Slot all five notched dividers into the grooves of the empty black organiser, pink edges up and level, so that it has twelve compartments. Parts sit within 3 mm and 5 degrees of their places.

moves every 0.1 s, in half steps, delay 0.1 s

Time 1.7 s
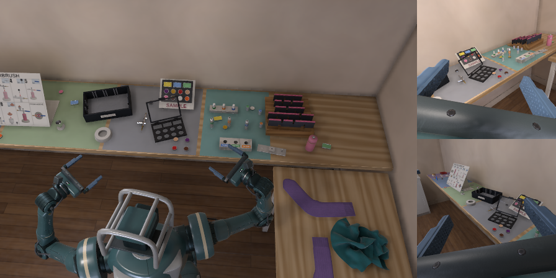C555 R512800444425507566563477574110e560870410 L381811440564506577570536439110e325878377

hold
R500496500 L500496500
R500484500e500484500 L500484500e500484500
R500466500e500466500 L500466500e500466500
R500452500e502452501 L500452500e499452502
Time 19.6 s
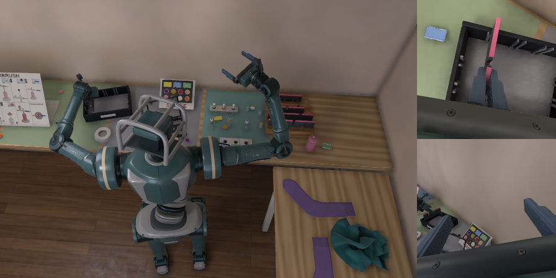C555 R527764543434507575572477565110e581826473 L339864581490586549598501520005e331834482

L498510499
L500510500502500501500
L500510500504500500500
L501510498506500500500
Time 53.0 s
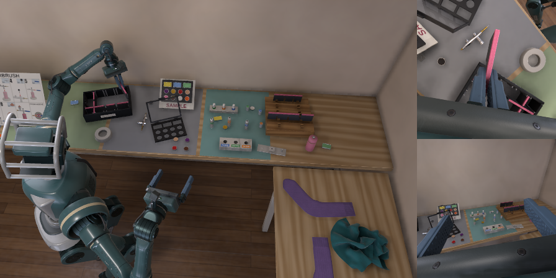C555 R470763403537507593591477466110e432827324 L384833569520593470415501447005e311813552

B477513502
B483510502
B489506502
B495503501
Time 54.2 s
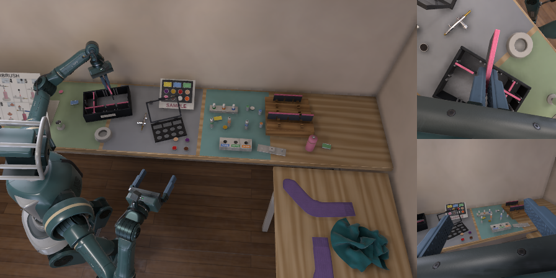C555 R460764403536507593591477466110e423827324 L369835570518593469412501452005e299814551

L441562532500534500500
L444578531500532500500
L457586525500524500500
L471584516500516500500
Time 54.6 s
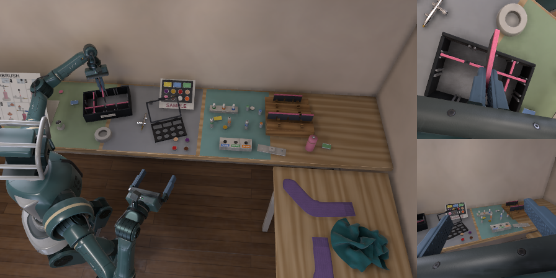C555 R460764404536507593591477466110e423827324 L357850577510593466404501474005e294818551

L486568507500508500500
L495546502500504500500
L500522500
L500506500
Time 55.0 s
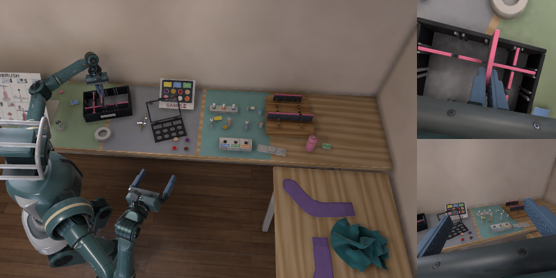C555 R460764403536507593591477466110e423827324 L354863578507593465402500480005e292821550

hold
hold
L502502501
L502506501
L503510499
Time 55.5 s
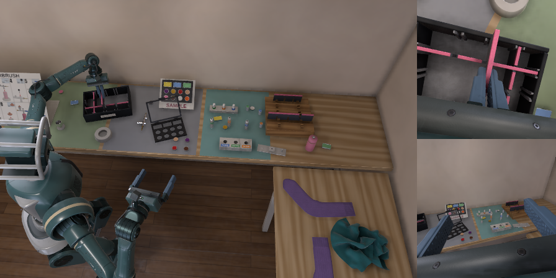C555 R460764403536507593591477466110e423827324 L354863578508593465402500480005e292821550

L501512498
L501512498
L501512498
L501510498
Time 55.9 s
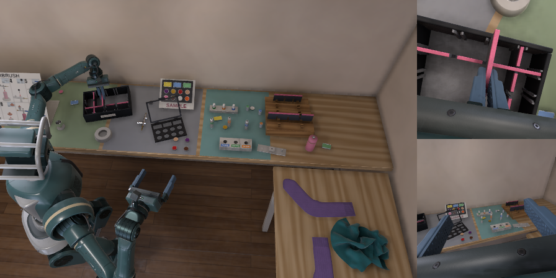C555 R460764403536507593591477466110e423827324 L354866578508593465402500480005e292822550

L499510497
L500510500
L500512500498500499500
L499512502496500498500
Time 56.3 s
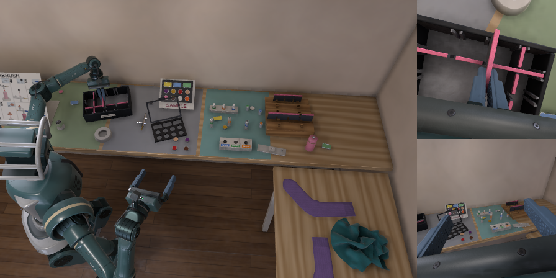C555 R460764403536507593591477466110e423827324 L354868578508593465402500480005e292823550

L499512502494500500500
L499510502494500500500
L499510502494500500500
L499510502
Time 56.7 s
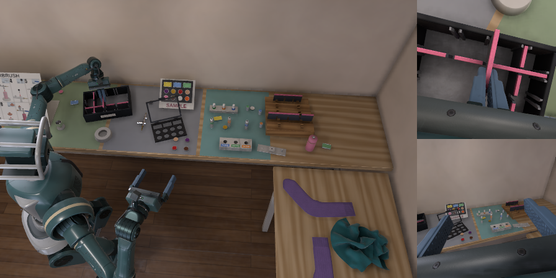C555 R460764403536507593591477466110e423827324 L354870578508591460402500480005e293824550

L500512500498500499500
L500512500
L500512500
L500510500
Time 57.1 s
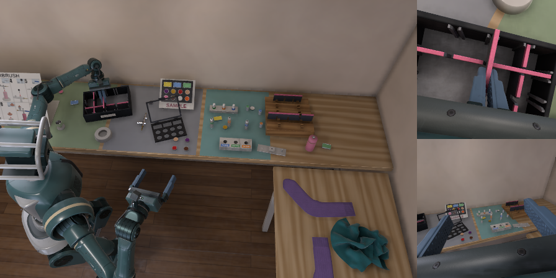C555 R460764403536507593591477466110e423827324 L354873578509591460402500480005e294824550

L500512500
L500512500
L500512500
L500510500
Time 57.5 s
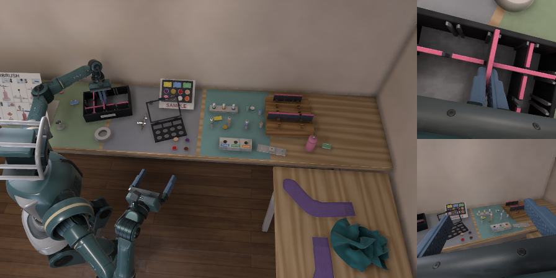C555 R460764403536507593591477466110e423827324 L354875578509591460402500480005e294825550

L500512500
L500512500
L500512500
L500510500
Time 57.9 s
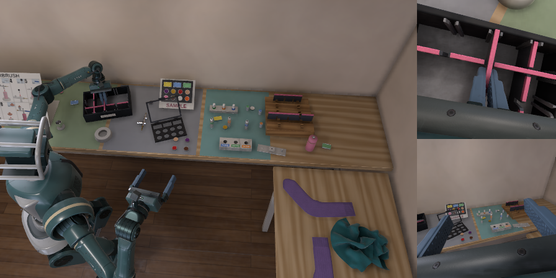C555 R460764403536507593591477466110e423827324 L354878578509591460402500480005e294826550

L500512500
L500510500
hold
hold
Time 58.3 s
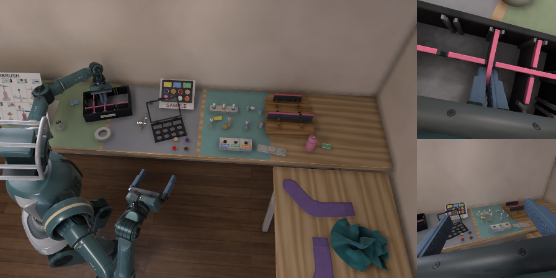C555 R460764403536507593591477466110e423827324 L354880578509591459402500480005e294827550

L500500500500500500510
hold
hold
hold
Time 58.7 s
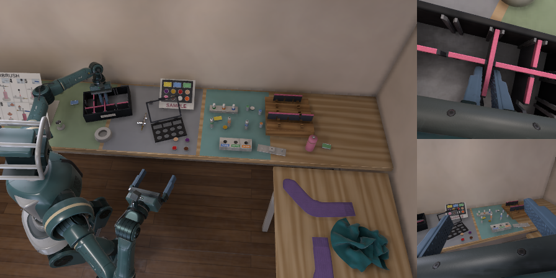C555 R460764403536507593591477466110e423827324 L354880578509591459402500480015e294827550

hold
hold
L500482500500500500507
L500460500
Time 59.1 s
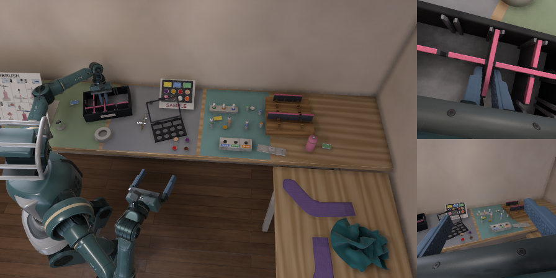C555 R460764404536507593591477466110e423827324 L354878578509591459402500480017e294826550

L502432501500498500500
L506412500500494500500
L519402506498482499500
L537402511498466499500
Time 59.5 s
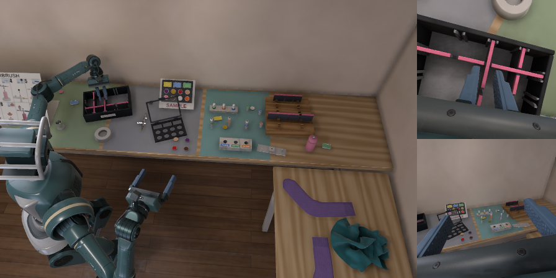C555 R460764403536507593591477466110e423827324 L356861579512591460404501474022e295822551

L555416514496450498500e526468506
L564430518496438498503e524472504
L568448520494434498500
L571460523495434496500
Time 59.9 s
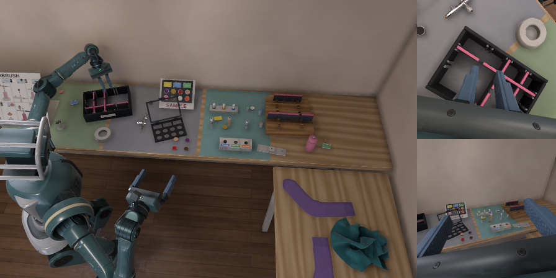C555 R460764403536507593591477466110e423827324 L369845583529589466423501437025e300816552

L570472525497434497500
L567478526497434497500
L568482524498434495500
L565486525500434496503
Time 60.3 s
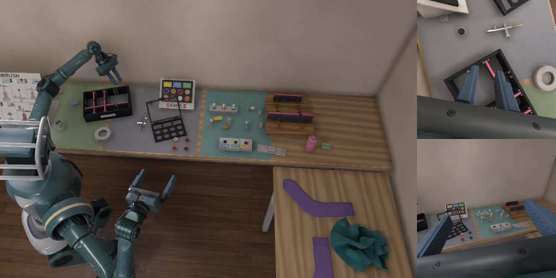C555 R460764403536507593591477466110e423827324 L383840588545587482461501408025e304815552

L565490525500434496500
L563492526500434496500
L558494527500438494500
L551496524500444494500
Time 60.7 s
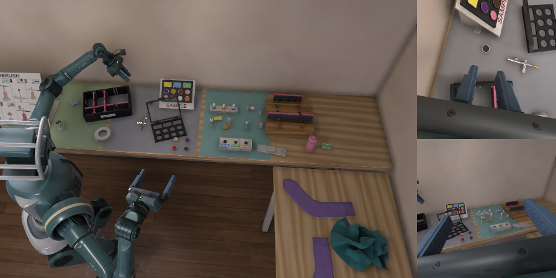C555 R460764403536507593591477466110e423827324 L397838593552585505507501400028e308815552

L539498516500456496500
L528500512501470498500
L512500507500484500500
L503500503
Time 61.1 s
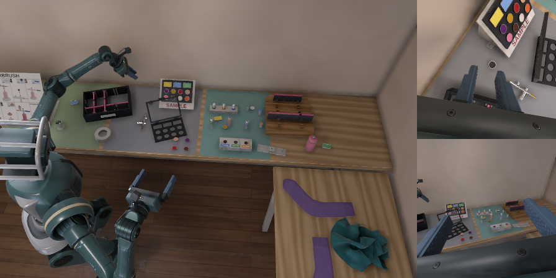C555 R460764403536507593591477466110e423827324 L403838596551584517530501405028e312814551

hold
hold
hold
B504498499
B509496496
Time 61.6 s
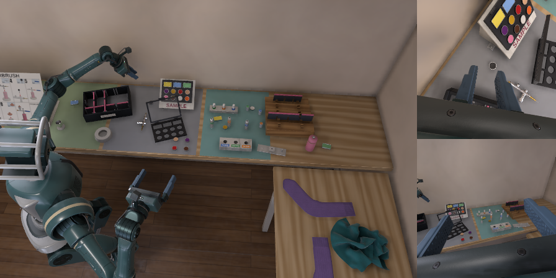C555 R460763403536507593591477466110e424827324 L403837596551584517531501405028e313814552

B516492494
B522489491
B529486489
B534483486
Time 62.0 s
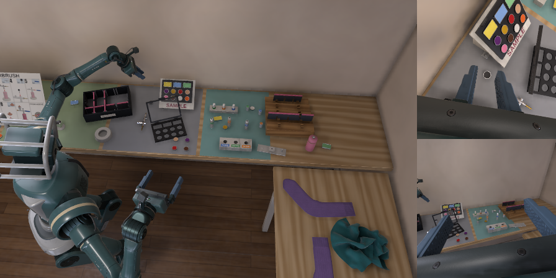C555 R469763401539507592590477464110e431827323 L417837596552584516528501404028e326814553

B540480485
B545478483
B549476481
B553473478
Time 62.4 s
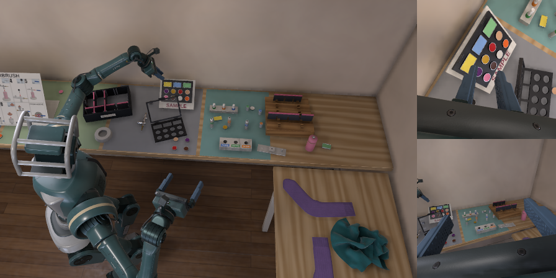C555 R489764397543507590588477460110e447827320 L447838594552584513523501403028e354814556

B557471477
B560469476
B562468475
B564467475
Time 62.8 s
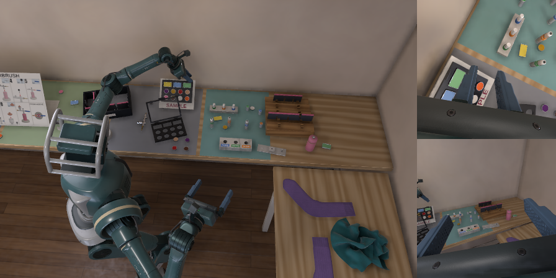C555 R515764389549508587585477453110e467827316 L487838588553584509516501401028e391814557

B566467474
B566467474
B565467474
B564467475
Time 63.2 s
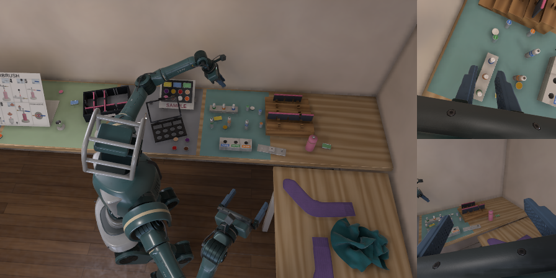C555 R544764379556508583581477447110e490827309 L531838579554584505509501400028e433814556

B562468475
B560470476
B558471477
B554473479
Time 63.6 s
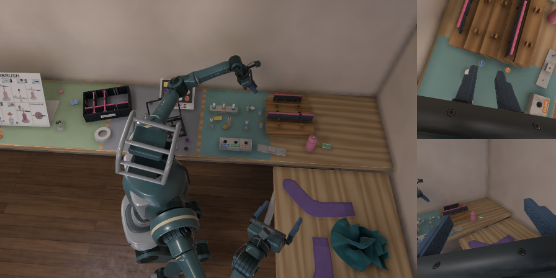C555 R569764367562507578577477441110e511827301 L571838567554584502501501400028e472814551

B550475480
B547477481
B542479484
B536482486
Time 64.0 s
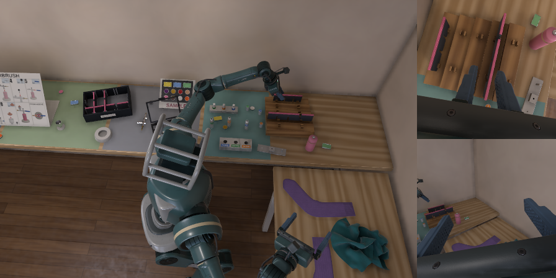C555 R588764356566507575574477437110e526827294 L602838557554584499496501400028e501814546

B530485488
B524488490
B518491493
B511495496
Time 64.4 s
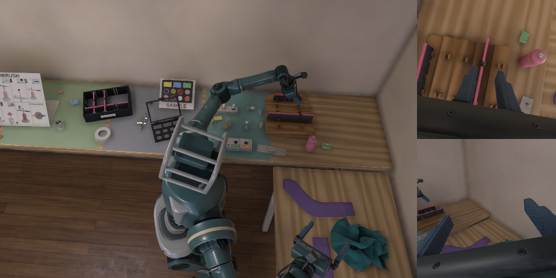C555 R598764350568507573572477435110e534827290 L618838550554584497493501400028e517814542

B505498498
hold
hold
hold
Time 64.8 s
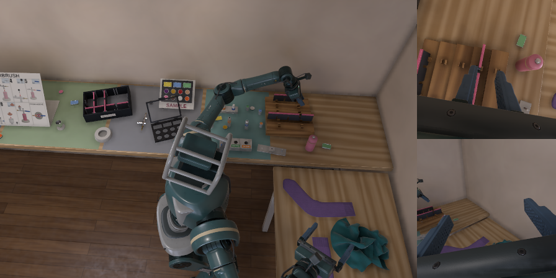C555 R599764349568507573572477435110e535827289 L619838549554584497493501400028e519814542

hold
L499516502
L497536503
L493560506
L492576508500498500500
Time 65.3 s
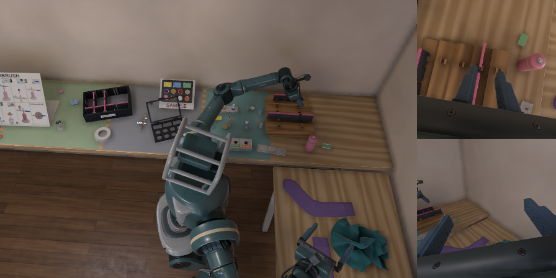C555 R599764349568507573572477435110e535827289 L619843550554584497492501400028e517817543

L492582508
L495582507500500500495
L496570505
L497556503500500500496
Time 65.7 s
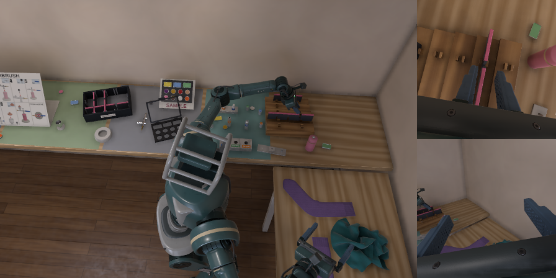C555 R599764349568507573572477435110e535827289 L618860551554584497493501400023e514823544

L500544500
L500536500
L500520500
L500506500
